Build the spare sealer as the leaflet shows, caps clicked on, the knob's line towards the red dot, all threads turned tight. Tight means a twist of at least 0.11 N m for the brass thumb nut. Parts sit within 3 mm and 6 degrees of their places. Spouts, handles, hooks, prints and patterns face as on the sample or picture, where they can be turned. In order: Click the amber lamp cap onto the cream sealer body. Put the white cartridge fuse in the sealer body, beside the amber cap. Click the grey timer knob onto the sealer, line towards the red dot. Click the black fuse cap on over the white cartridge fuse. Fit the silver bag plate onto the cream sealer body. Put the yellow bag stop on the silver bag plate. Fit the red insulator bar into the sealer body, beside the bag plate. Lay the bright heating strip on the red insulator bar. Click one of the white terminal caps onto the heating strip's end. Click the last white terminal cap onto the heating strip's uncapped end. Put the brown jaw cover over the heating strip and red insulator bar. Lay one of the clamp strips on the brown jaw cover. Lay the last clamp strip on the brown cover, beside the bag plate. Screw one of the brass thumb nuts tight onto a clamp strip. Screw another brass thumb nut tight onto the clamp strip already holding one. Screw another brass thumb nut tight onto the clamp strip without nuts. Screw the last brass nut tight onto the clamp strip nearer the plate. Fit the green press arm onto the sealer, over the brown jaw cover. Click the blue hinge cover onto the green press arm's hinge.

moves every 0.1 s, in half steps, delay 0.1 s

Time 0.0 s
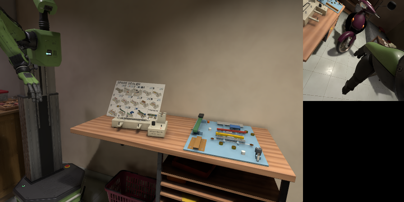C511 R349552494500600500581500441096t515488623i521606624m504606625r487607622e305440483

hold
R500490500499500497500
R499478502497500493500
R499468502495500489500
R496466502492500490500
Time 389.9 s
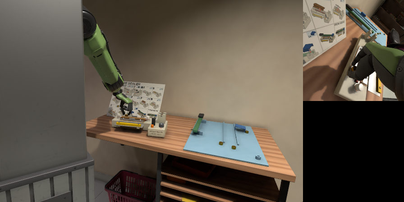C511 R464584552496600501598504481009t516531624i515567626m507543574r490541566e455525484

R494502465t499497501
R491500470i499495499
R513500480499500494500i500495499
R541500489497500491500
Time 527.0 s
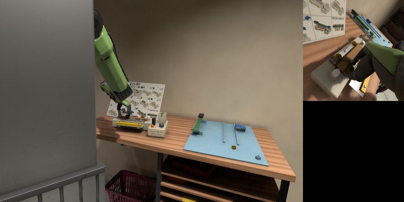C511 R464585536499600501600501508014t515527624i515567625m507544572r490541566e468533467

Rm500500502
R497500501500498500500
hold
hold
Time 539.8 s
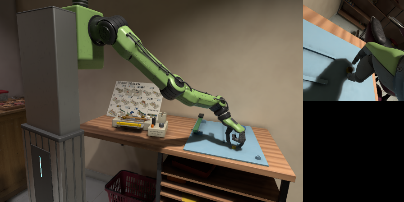C511 R611597467500600499583499444018t515524624i515571625m506543574r490541566e526526450

hold
hold
hold
R502498501500498500500t500504500i500496500
R502498504
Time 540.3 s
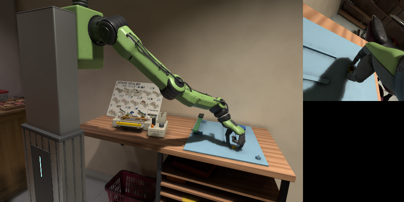C511 R611599467500600500582500443018t515524624i515571625m506543574r490541566e526526451

R502500504500498500500t500504500
R499500502t500503500i500496500
Rt500503500
Rt500503500i500496500
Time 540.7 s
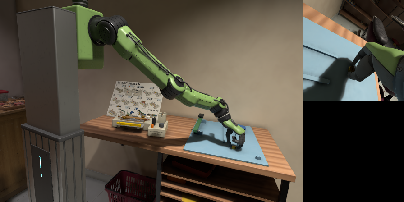C511 R611599468500600500583500445012t515528624i515566625m506543574r490541566e526525451

Rt500503500i500496500
Rt500503500i500496500
Rt500501500i500498500
R500500500t500505498i500495498m500500498r500500498
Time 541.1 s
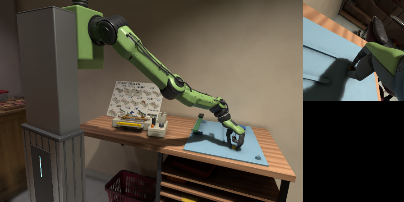C511 R611598467500600500583500445008t515530624i515563626m506543574r490541566e526525451

Rt500506498i501494498m500500497r500500497
Rt500508498i501493498m500500497
Rm500500497r500500497
Rm500500497r500500497
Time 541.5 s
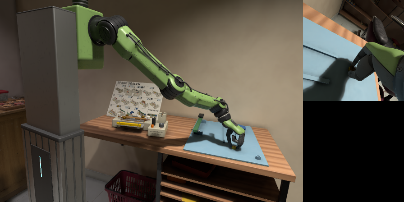C511 R611599467500600500583500445007t515531624i515562625m507544571r490541563e526525451

Rm500500497
Rm500500497r500501497
R500488500498500499500
R499466502494500498500m500500497r500501498
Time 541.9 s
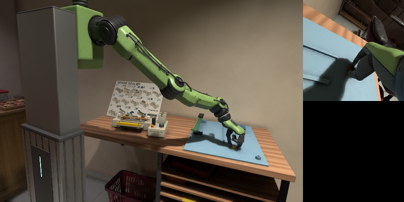C511 R611599467500600500583500445007t515531624i515562625m507544568r490541560e526525451

R491440503494510498500
R475420510495526497500
R460410514497538498500
R451406516498546499500
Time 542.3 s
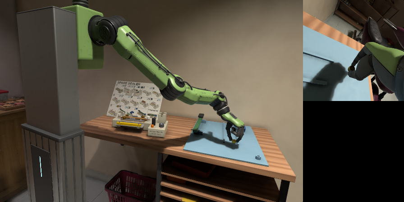C511 R609588468502600497578497438007t515531624i515562625m507544565r490542558e526526446

R450408515499548497500
R449414512499546497500
R454426508499538497500
R464442507501530498500
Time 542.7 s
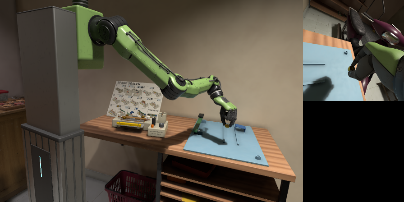C511 R599569471503600496555495417007t515531624i515562625m507544565r490542558e527524445

R475462505501520498500
R489482502
hold
hold
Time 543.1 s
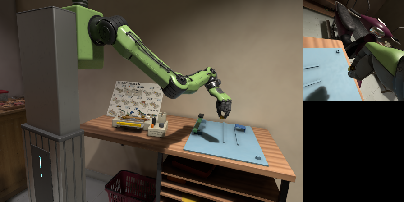C511 R594561472504600496542494409007t515531624i515562625m507544565r490542558e528523446

hold
B499500502
R497500501 B495500509
B489500519
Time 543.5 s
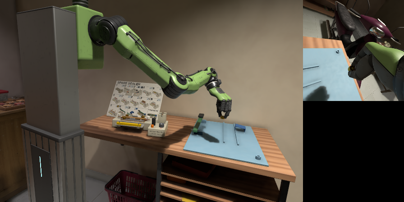C511 R594561472504600495542494409007t515531624i515562625m507544565r490542558e528523446

R498498499500500500500 B483500529
R496496499 B478499537
R497498501 B473499546
B468499554
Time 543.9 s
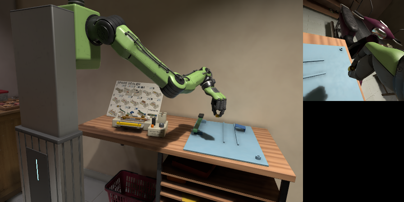C511 R589561481504600496549494413007t515531624i515562625m507544565r490542558e526523450

B464498560
R498498499 B460498569
B457497575
B454497579
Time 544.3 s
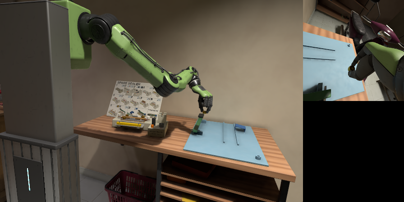C511 R576561498505600497563495423007t515531624i515562625m507544565r490542558e519523456

B452496582
R500500500 B451496583
B451496585
R499500502 B452496583
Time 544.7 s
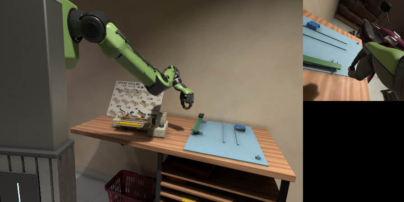C511 R554561516505600498579495440007t515531624i515562625m507544565r490542558e508523462

B453496582
B454496579
R502500501500500500500 B456497575
B460497569
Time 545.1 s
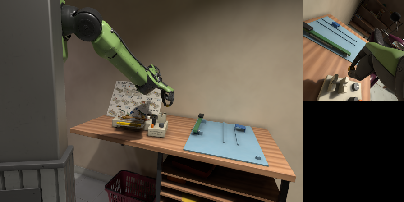C511 R527561529506600499592495460007t515531624i515562625m507544565r490542558e496523466

B463497563
B467498557
B472498547
R500500500 B478498539
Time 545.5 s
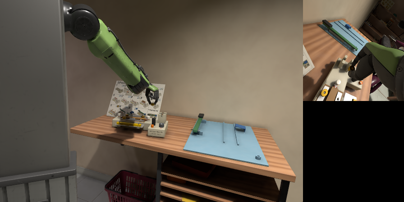C511 R505561534506600500597495478007t515531624i515562625m507544565r490542558e487523466

B483499530
R502502501 B488499520
B494499511
R502500501
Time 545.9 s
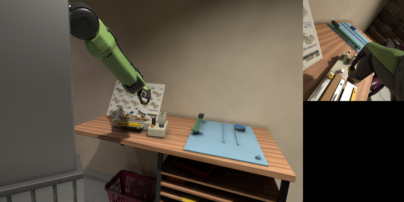C511 R495561535506600501599494487007t515531624i515562625m507544565r490542558e482523465

hold
hold
hold
hold
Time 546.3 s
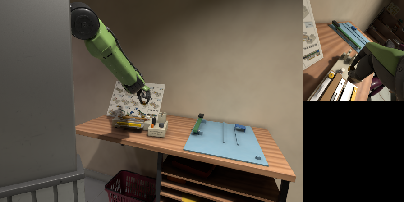C511 R495561535506600501599494488007t515531624i515562625m507544565r490542558e482523465

hold
hold
hold
hold
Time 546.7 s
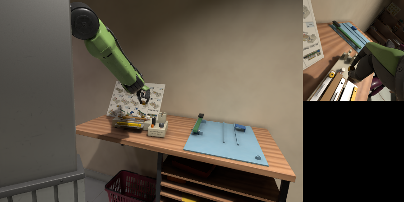C511 R494561535506600501599494488007t515531624i515562625m507544565r490542558e482523466

hold
R496514495500502500500
R492530490499506502500
R489546488498508503500
R487550487499508504500
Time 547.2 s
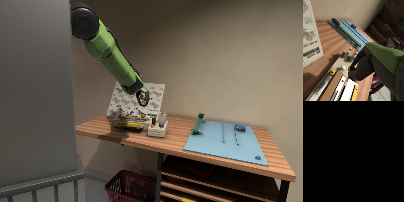C511 R493565534505600500599495485007t515531624i515562625m507544565r490542558e481524465

R488554485501510503500
R488554485501508503500
R492550490501506503500
R496542495501504503500
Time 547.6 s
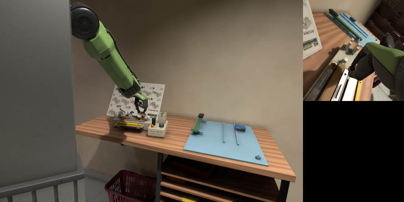C511 R491576531502600500598498480007t515531624i515562625m507544565r490542558e478528463

R498532499501502503500
R498524499
hold
R500504500
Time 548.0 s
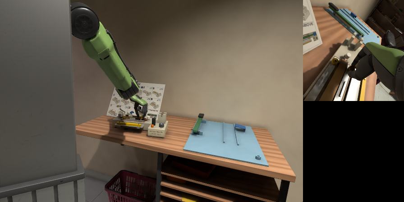C511 R490582531501600500598499478007t515531624i515562625m507544565r490542558e476530463

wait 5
R498498499
hold
hold
hold
R500502500
R499506502
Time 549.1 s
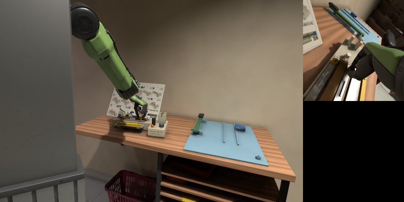C511 R490582531501600500598499478007t515531624i515562625m507544565r490542558e476530463

R499508502499498502500
R500508500
R500506500
hold
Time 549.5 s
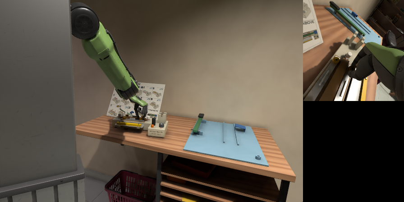C511 R490584531500600500598500479007t515531624i515562625m507544565r490542558e475530463

hold
Rt500505499i501494499
R501500498t500502500i500498500
Rt500499500i500501500
R501500496t500499500i500502500
R499502490499500497500
R499500483
